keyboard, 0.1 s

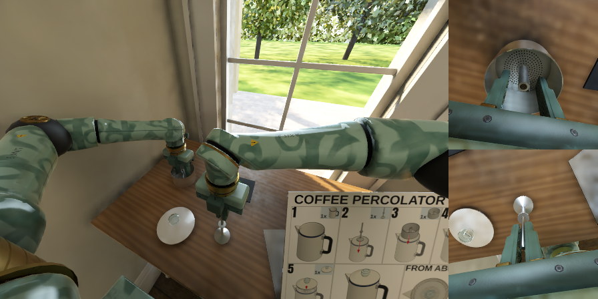R -5 381 205, -1 100 0, 91 1 -40, 7. L -176 475 440, 0 100 -1, 91 -1 -40, 40. Base. Camera 518, 0 62 78, 100 0 0

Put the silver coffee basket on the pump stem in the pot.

R> x7 L> f1
